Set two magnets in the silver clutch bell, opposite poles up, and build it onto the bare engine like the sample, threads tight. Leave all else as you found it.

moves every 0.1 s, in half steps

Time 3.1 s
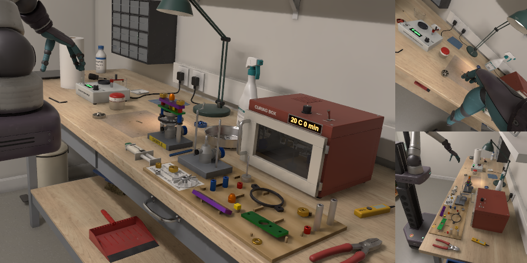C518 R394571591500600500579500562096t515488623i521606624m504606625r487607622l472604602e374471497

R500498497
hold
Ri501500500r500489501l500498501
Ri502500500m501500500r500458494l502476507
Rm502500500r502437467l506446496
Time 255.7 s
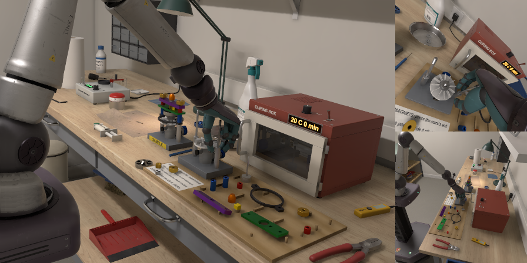C518 R521599503500600500586500552024t515527624i524567625m506566625r490540564l478540556e448491441

R512464490500502500500t500494500i500505500m500506500l500500502
R544460470500516500500i500506500r500500502
R578468452500532500500
R596488442500542500500l501500501
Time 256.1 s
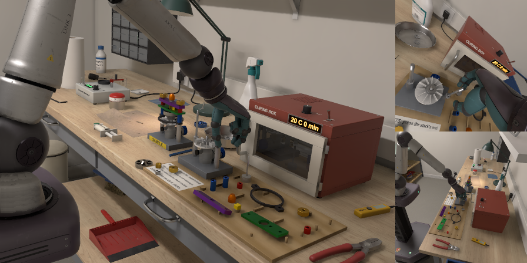C518 R526594500500600500589500546035t514522624i524572625m506572625r490540566l478540558e449490439

R593506442500540500500
R567522455499528499500
R539530470l500499501
R517526485
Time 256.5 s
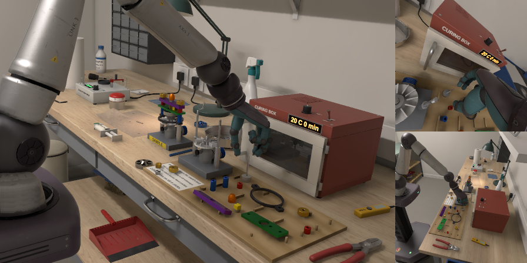C518 R539597493500600500596500529036t514522624i523573625m506572625r490540566l479539559e453493443

R505516494
hold
hold
hold
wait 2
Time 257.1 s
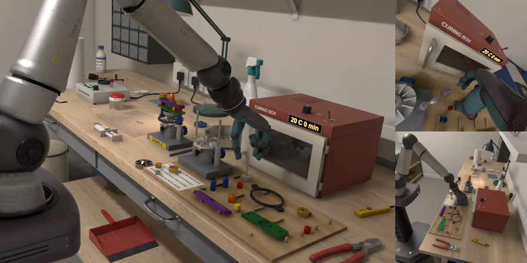C518 R539599492500600500596500529036t514522624i523573625m506572625r490540566l478539560e453493445

R500514503
R502532510
R503552517
R503564520
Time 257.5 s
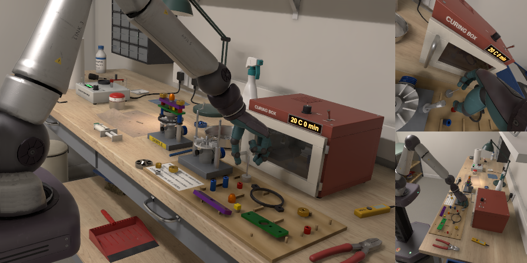C518 R540604495500600500596500529036t514522624i523573625m506572625r490540566l478539560e455495448

R503562517
R502554510
R500544506
R499534501
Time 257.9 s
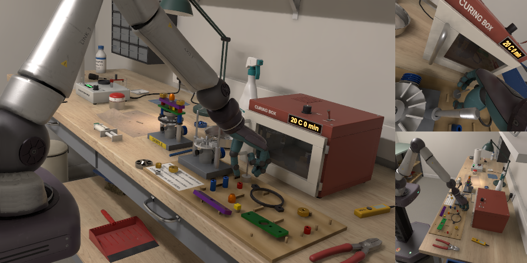C518 R540613497500600500596500529036t514522624i523573625m506572625r490540566l478539560e458500455

R499524499
hold
hold
Rt501504500i500496500m500495500
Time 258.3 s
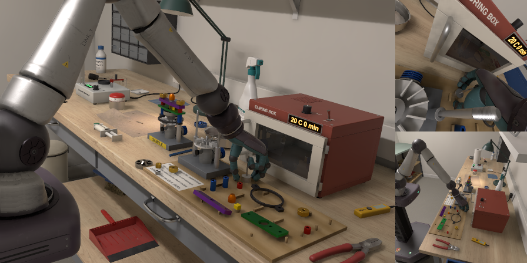C518 R540615497500600500596500529036t514522624i523572625m506572625r490540566l478539560e458501457

hold
Rt500504500i500496500m500495500
Rt500503500i500496500m500495500
Rt500503500i500496500m500495500
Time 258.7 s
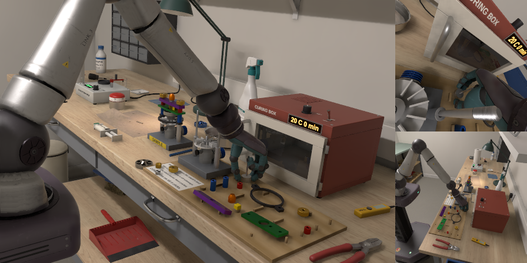C518 R540615497500600500596500529026t515526624i523568625m506566625r490540566l478539560e458501457

Rt500503500i500495500m500495500
Rt500503500i500495500m500495500
Rt500499500i500495500m500501500
Rt500503499i500499499m500498499
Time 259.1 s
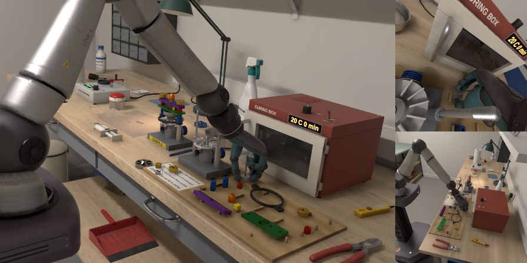C518 R540615497500600500596500529022t515526624i524562626m506563626r490540566l478539560e458501457

Rt501511498i499497499m500496498r500500498l501501498
Rt501514497i499496499m500494498r500500497
R500498497t501510498i499496499m500495498r500500497l501500497
R500496497t501511497i499494498m499494498r500500497l501500497
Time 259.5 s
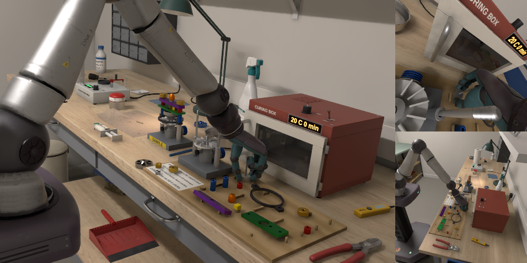C518 R540615497500600500596500529019t516529624i523563626m507562625r490540563l479539557e458501457

R500484497r500500497
R500468497r500500497l500500498
R500444497m500495498r500500497l500500498
R500422497
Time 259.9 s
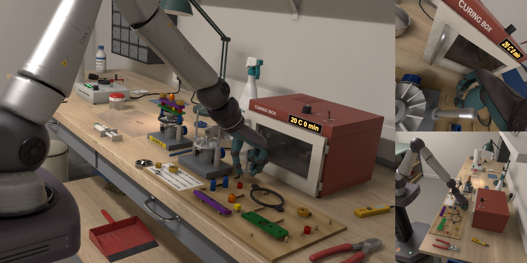C518 R540610497500600500596500529018t516529624i523563625m506562625r490540559l479539554e457500455

R500396497t500510497r500501497l500501498
R499374499
R493356502t500512496m500494497l500501498
R486352506500498500500t500514496i499493498m500493497r500501499
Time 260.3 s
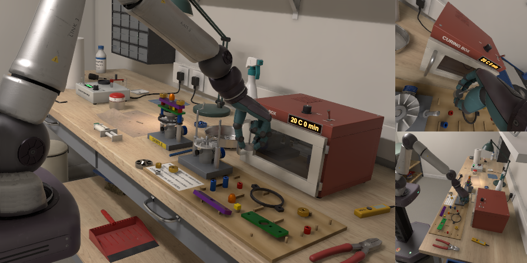C518 R540591497500600500596500529018t516529624i523563625m506561625r490541557l478541552e452493445

R474366514500478500500t500516496l500501499
R462392520500456500500r500501499
R450424527501432501500m500493497r499501499
R442448533501414501500r499501499
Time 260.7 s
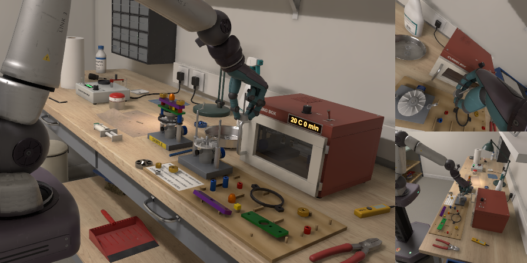C518 R534574501500600500586500551018t516530624i523563625m506562625r490542556l478541551e448488434

R435470537500404500500
R433482539501396499500
R433494539503394500500
R436504536503396500500
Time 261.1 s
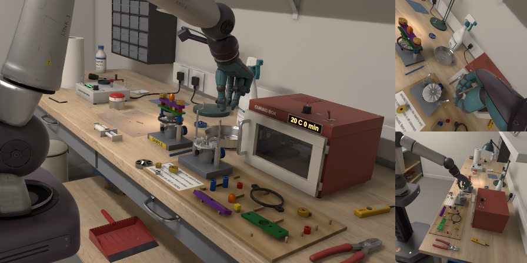C518 R523572507500600499546501589018t516530624i523563625m506562625r490543556l478542551e452488426

R444512533503408500500
R453520527503426500500
R460534522501452501500t499515495
R467550518501474501500t498510497i499495498m500495498
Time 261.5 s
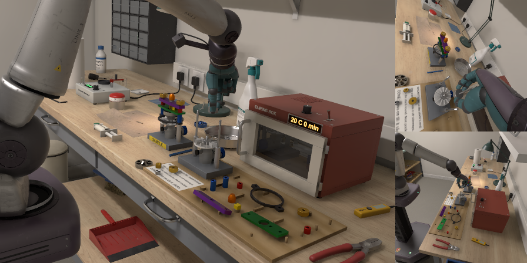C518 R516576511500600500510500600018t515530624i523563625m506562625r490543556l478542551e460490424

R476560511
R486566506501496501500
R494560500t500510497
R497550497
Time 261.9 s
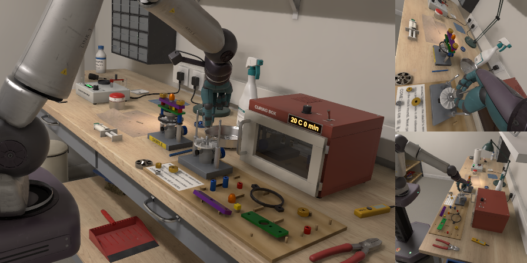C518 R514586513500600500507500600019t514529624i523563625m506562625r490543556l478542551e465492425

R500532497
hold
hold
hold
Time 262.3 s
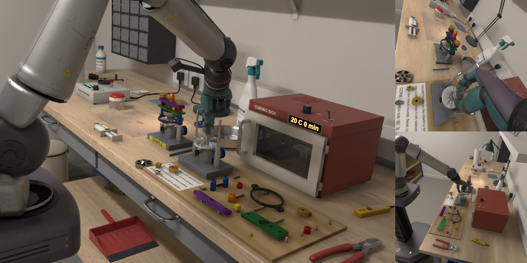C518 R514589513500600500507500600019t514529624i523563625m506562625r490543556l478542551e467493426

hold
hold
Rt501511497i500496499
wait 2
R499508499499500499500
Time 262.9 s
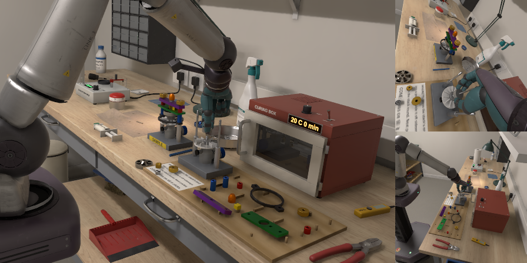C518 R514589513500600500507500600018t515529624i524563625m506562625r490543556l478542551e467493426

R497516500497500497500
R497516500
hold
hold
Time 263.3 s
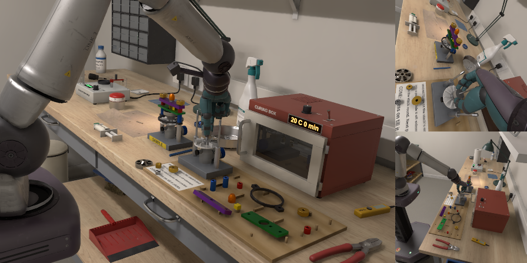C518 R513591513501600499507501600018t515529624i524563625m506562625r490543556l478542551e467494427

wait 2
R500502497
R501506499t502510498i499495499
R501510499
R501510499
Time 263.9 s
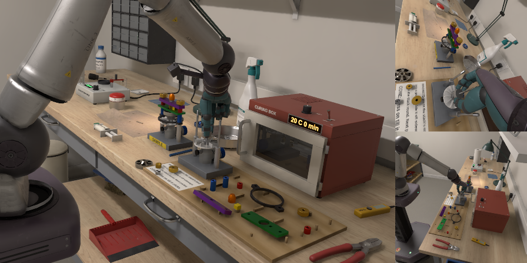C518 R514592513501600499507501600018t516529624i524563625m506562625r490543556l478542551e468494427

Rt500512497
R500508497t500514496i499495498m500495498
Rt500516495i499494498m500494498
Ri499493498
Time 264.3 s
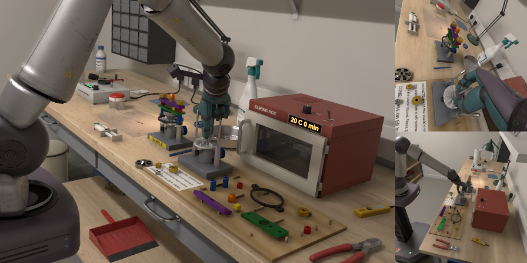C518 R514593513501600499506501600018t516529624i524562625m506561624r490543556l478542551e468494427

hold
hold
R497498497
R497494497
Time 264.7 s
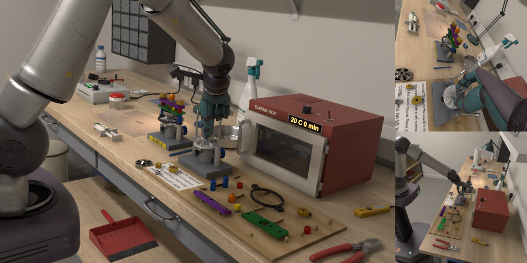C518 R514592513501600499507501600018t516529624i524562625m506561624r490543556l478542551e468494427

R497490497
R497488497
Rt500510497i498495498m500495498
hold
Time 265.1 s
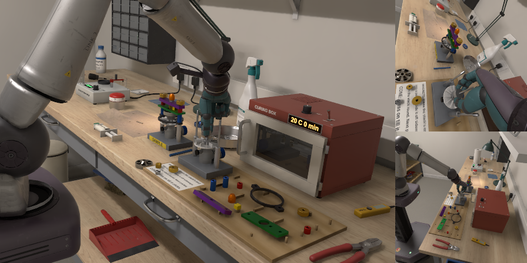C518 R513591513501600499507501600018t515529624i524563625m506562625r490543556l478542551e467494427

hold
R500498497i499495499
hold
hold
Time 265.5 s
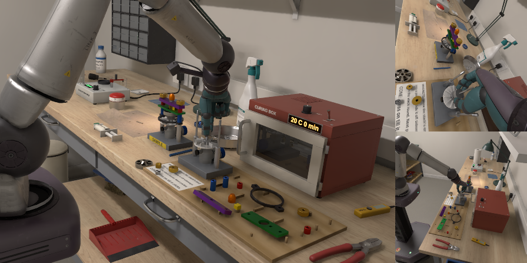C518 R513591513501600499507501600018t515529624i523563625m506562625r490543556l478542551e467494427

hold
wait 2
R501500496503500506500
R504502496506500508500
R504502496506500508500
